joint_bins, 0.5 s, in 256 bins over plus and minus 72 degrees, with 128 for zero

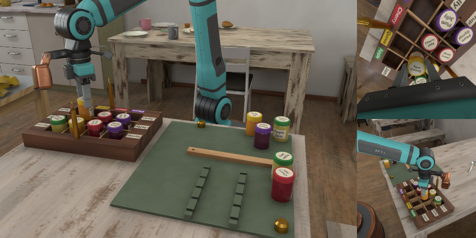R joints 16 7 101 0 72 15, 691 -183 110, 0 0 -100, 52 86 0, 43. Camera 1388 472 467, -82 -40 -42, -44 90 -1

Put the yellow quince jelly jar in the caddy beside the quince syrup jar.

128 130 133 128 121 128 91
